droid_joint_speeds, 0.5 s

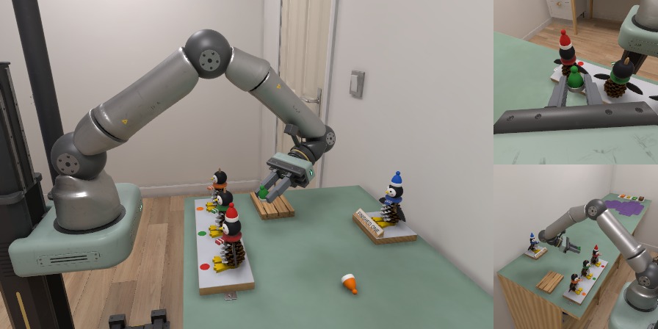R joints 10 48 16 86 -35 110 -15, 464 -100 146, -76 -48 -44, -53 85 -1, 26. Torso joints 481. Base. Camera 303 -783 485, 16 92 -35, 99 -17 0

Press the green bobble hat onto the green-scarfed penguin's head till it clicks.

[-0.67, -0.16, -0.45, 0.60, 0.03, 0.00, -0.04, 1.00, 0.000, 0.000, 0.000, 0.000]
